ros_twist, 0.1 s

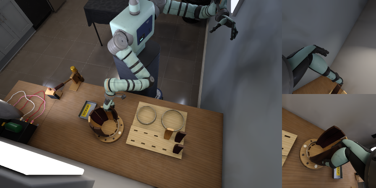R 178 -544 241, 3 14 -99, -16 -98 -14, 8, tips 12 24 104, 17 45 105, 4 46 105. L 540 -20 603, -4 -98 -22, -99 7 -15, 81, tips 13 10 103, 18 -89 104, 3 -89 105. Base. Camera 581 -717 1115, -31 37 -88, 82 57 -5

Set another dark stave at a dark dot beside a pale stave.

right_twist: {linear: {x: -0.011, y: -0.023, z: -0.007}, angular: {x: 0.00, y: 0.00, z: 0.00}}
right_gripper: {position: 0.000}
right_thumb: {thumb_x: 0.000, thumb_y: 0.000, thumb_z: 0.000}
right_index: {index_x: 0.000, index_y: 0.000, index_z: 0.000}
right_middle: {middle_x: 0.000, middle_y: 0.000, middle_z: 0.000}
left_twist: {linear: {x: 0.000, y: 0.000, z: 0.000}, angular: {x: 0.00, y: 0.00, z: 0.00}}
left_gripper: {position: 0.081}
left_thumb: {thumb_x: 0.000, thumb_y: 0.000, thumb_z: 0.000}
left_index: {index_x: 0.000, index_y: 0.000, index_z: 0.000}
left_middle: {middle_x: 0.000, middle_y: 0.000, middle_z: 0.000}
cmd_vel: {linear: {x: 0.000, y: 0.000}, angular: {z: 0.00}}
